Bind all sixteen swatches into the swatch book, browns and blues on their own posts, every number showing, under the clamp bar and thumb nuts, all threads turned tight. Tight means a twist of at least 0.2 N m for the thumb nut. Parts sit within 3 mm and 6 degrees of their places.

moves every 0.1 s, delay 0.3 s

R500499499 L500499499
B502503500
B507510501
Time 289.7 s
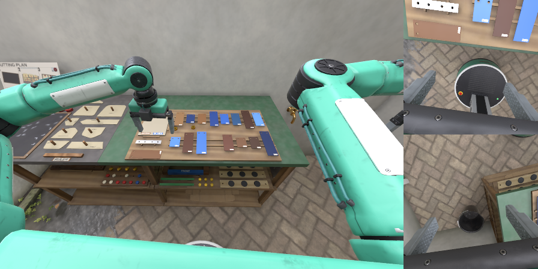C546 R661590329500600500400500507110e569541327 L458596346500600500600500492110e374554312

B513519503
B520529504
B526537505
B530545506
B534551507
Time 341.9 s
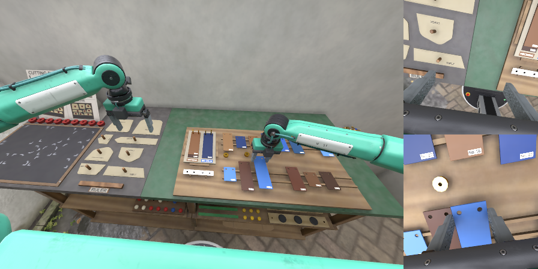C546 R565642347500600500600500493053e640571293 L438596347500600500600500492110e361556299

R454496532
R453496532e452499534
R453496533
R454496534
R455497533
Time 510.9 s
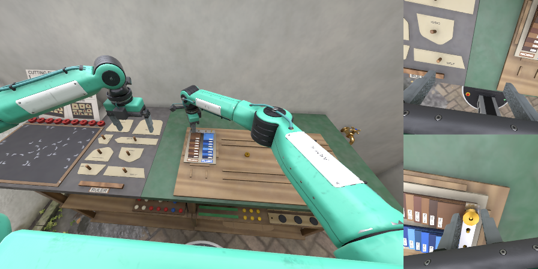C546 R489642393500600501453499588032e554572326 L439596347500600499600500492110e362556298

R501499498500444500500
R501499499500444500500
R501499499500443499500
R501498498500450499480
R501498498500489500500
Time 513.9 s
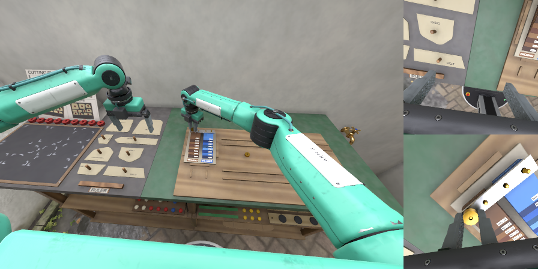C546 R489642394500600500568500426023e553575326 L439596347500600499600500492110e362555298

R501498498500556501500
R501498498500553501500
R501498498500534501500
hold
R501498498500502500500
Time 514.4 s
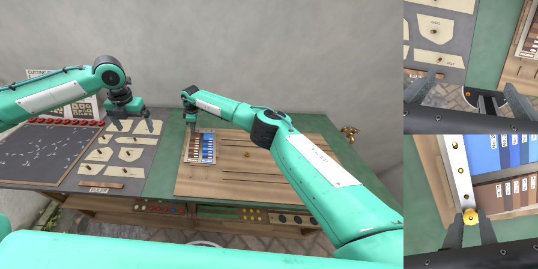C546 R489642393500600500472500404023e554575326 L439596347500600499600500492110e362555298

hold
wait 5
R501497499
hold
hold
hold
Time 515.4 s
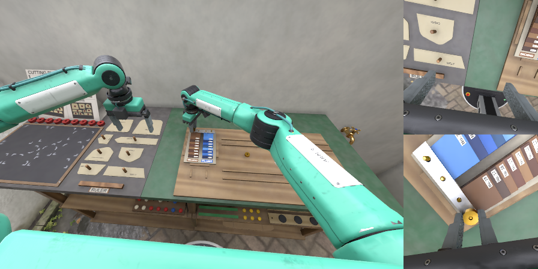C546 R489642393500600500453500412023e554575326 L439596347500600499600500492110e362555298

R501497498500479500510
R501497498500457500509
R501497498500448500500
R501499499500447500500
R501500499500447500500
R501499499500448500500
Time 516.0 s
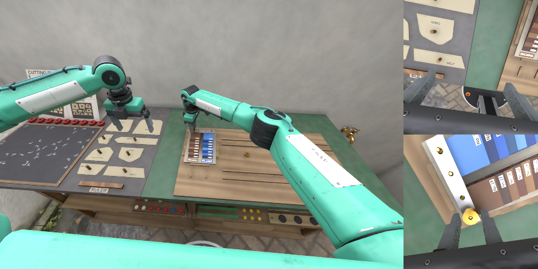C546 R489641393500600500491500400032e554575326 L439596347500600499600500492110e362556298

R501499498500447500500
R501498498501447500500
R501499498501448500500
R502498499500447500500
R501499499500447500500
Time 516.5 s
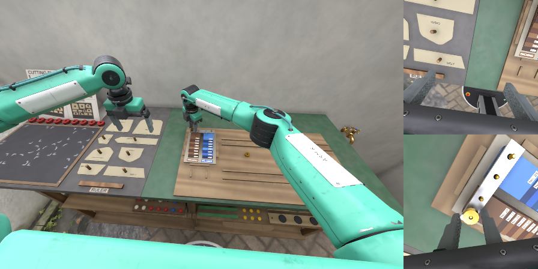C546 R489642393500600500576500435032e554574326 L439596347500600499600500492110e362556298

R501499499500448500500
R501499498500447500500
R501498498500447500500
R501499498500448500500
R501499499500448500500
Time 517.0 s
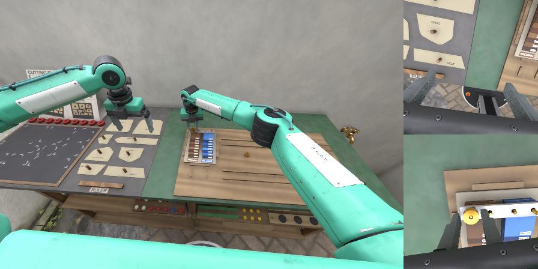C546 R489642394500600500597500524032e554573326 L439596347500600499600500492110e362556298

R501499499500448500500
R501498498500454500480
R501499498500489500500
R501499499500528500500
R501499499500549500500
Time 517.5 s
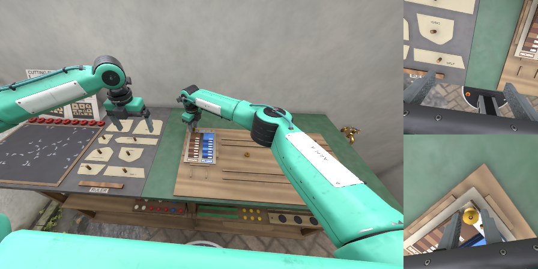C546 R489642394500600500537500593032e554573326 L439596347500600499600500492110e362556298

R501499499500553500500
R501499499501553500500
R501499499501553500500
R501499499501553501500
R501499499500553501500
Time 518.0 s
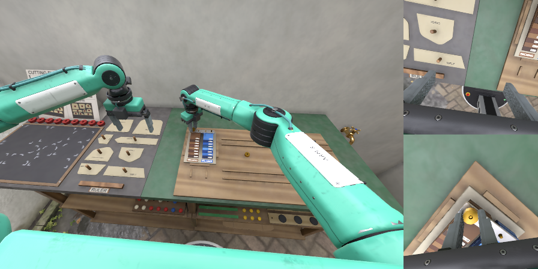C546 R489642394500600500582500558023e553573326 L439596347500600499600500492110e362556299

R501499499500553500500
R501499499500552500500
R501499499500553500500
R501499499501551500500
R501499498500487500500
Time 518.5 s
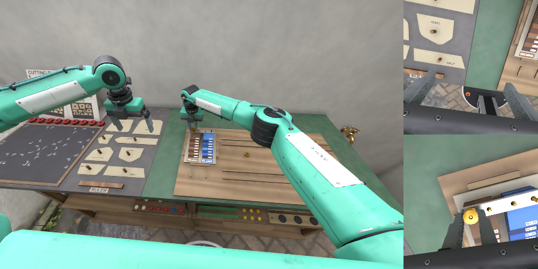C546 R489642394500600500594500466023e553573326 L439596347500600499600500492110e362556299

hold
hold
hold
hold
R501499499500517500500
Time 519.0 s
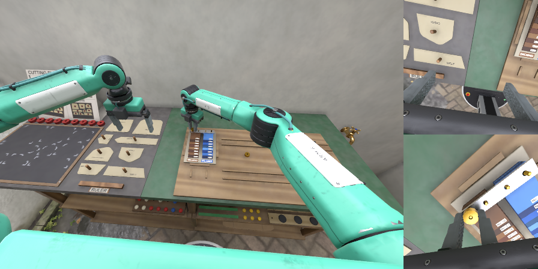C546 R489642394500600500587500450023e553573326 L439596347500600499600500492110e362556298

R501499499500534500500
R501499498500540500500
R501499498501536500500
R501499499500523500500
hold
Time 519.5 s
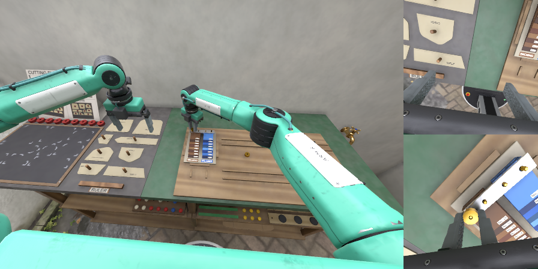C546 R489642394500600500568500427023e553574326 L439596347500600499600500492110e362556299

hold
hold
hold
R501499499501501500510
R501499499501501500508
hold
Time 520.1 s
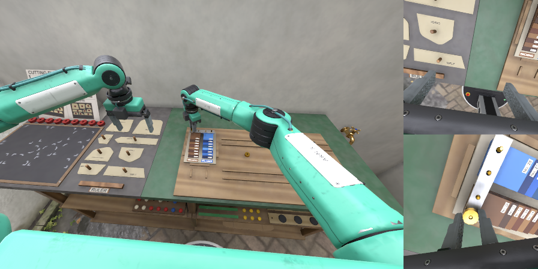C546 R489642394500600499547500412024e553574326 L439596347500600499600500492110e362556299

R501498498
R502497498
R504492497
R509488494500499500500
R522488488500495500500
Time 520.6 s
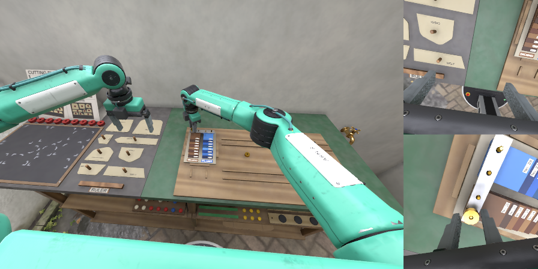C546 R489642394500600500546500411032e554573326 L439596347500600499600500492110e362556298

R535492482500491501500
R546496478500490501500
R549500476500489500512
R550501475499489500500
R550502474499489500500
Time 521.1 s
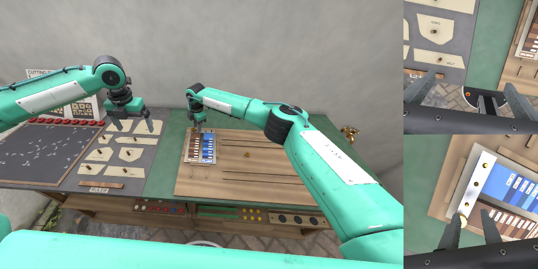C546 R499637388499600501554501416032e574571327 L439596347500600499600500492110e362556298

R551502474499489500500
R552502474500489500500
R551501475500489500500
R551502474499489500500
R551503474499489499500
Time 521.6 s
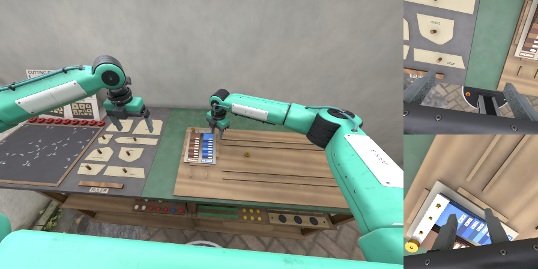C546 R525638376499600501569501428044e604571320 L439596347500600499600500492110e362556298

R550504475499489499500
R544508478499489500500
R537513481500489500500
R523515488500489500500
R511512494500490500500
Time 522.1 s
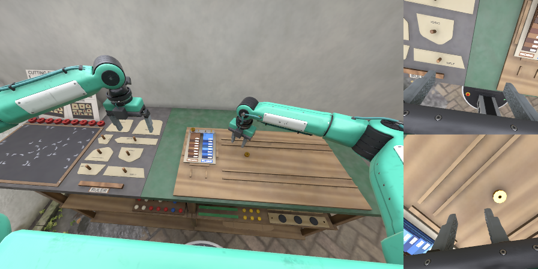C546 R551640364500600500582500443044e627571306 L439596347500600499600500492110e361556298

R503507498500494500500
hold
hold
hold
hold
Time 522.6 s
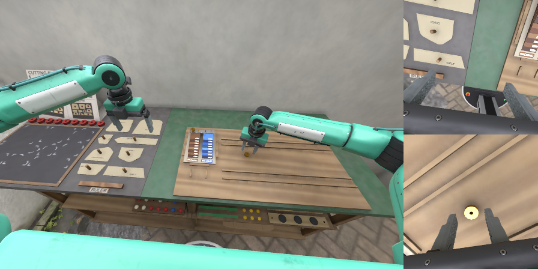C546 R560646359499600501590501456044e632573301 L439596347500600499600500492110e361556299

hold
R500500500
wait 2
R500499499
hold
R500500499
R499505497
R499511495499500499500
R499512496
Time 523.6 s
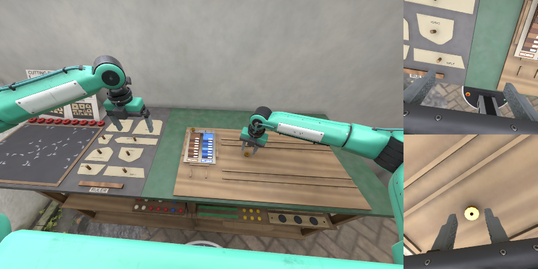C546 R559647360499600500590501456044e631573302 L439596347500600499600500492110e361556299

R500509498
R500505499
R501502499
hold
R500500499501500500468
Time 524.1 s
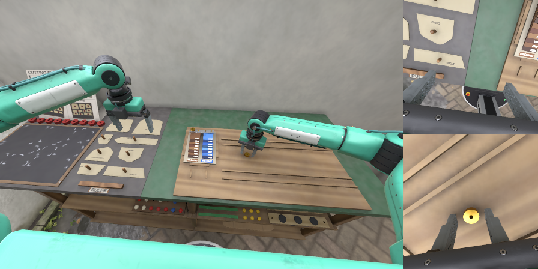C546 R559652359500600499590499456044e631575302 L439596347500600499600500492110e361556298

hold
R500499499
hold
R501498499
R500494499
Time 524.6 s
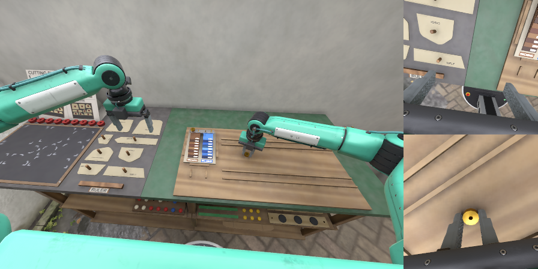C546 R559652359500600500590500456025e631575302 L439596347500600499600500492110e361556299

R500487499500499500500
R500475499500497500500
R497466501500494500500e499483504
R485465510500493500500e487484514
R471471519499492500500e473489524
R461484525499492500500e463495529
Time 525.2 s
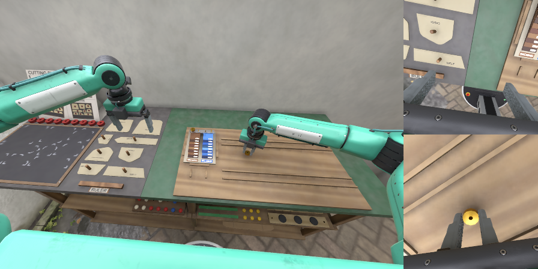C546 R559645359500600500591500459025e631571302 L439596347500600499600500492110e361555298

R456493529500493500500
R454498530501493500500
R455499529501493500500
R456499529501492501500
R456499528501492501500
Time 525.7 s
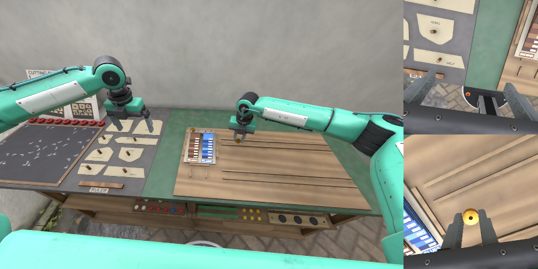C546 R541635371501600499596499472025e613568316 L439596347500600499600500492110e361556298

R461501525501493500500
R467502521501493500500
R479504514501493500500
R489505508501493500500
R497504503501495500500
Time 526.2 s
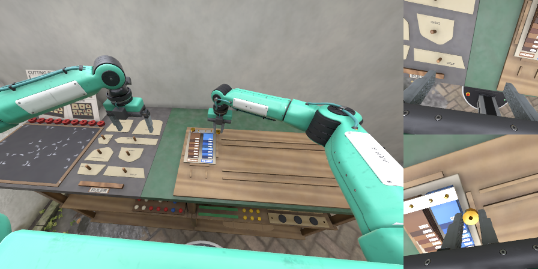C546 R519636385501600499599499485025e588569325 L439596347500600499600500492110e362556298

hold
R500499499500500501500
hold
R501499499
R502499501
